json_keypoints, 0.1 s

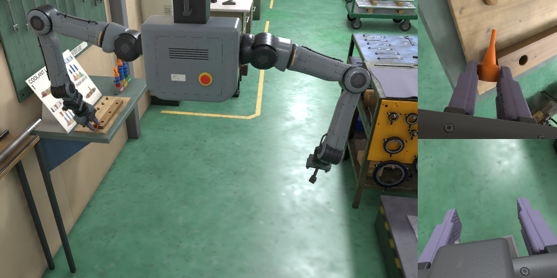R 145 -517 736, 67 -6 -74, -15 -99 -5, 70. L 190 524 844, 47 -12 -87, 80 -37 48, 26. Base. Camera -1335 -253 1791, 84 13 -53, 14 -99 -1
{"right": {"points": [64.4, -509.9, 824.6, 151.2, -472.3, 738.1, 138.0, -561.3, 733.1]}, "left": {"points": [133.5, 538.5, 949.0, 208.1, 515.3, 855.1, 171.8, 532.0, 833.2]}, "base": [0.0, 0.0, 0.000]}

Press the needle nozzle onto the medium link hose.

{"right": {"points": [64.4, -509.8, 824.6, 151.2, -472.2, 738.1, 138.0, -561.2, 733.1]}, "left": {"points": [131.6, 538.7, 980.0, 195.9, 520.2, 880.0, 180.0, 527.5, 870.3]}}
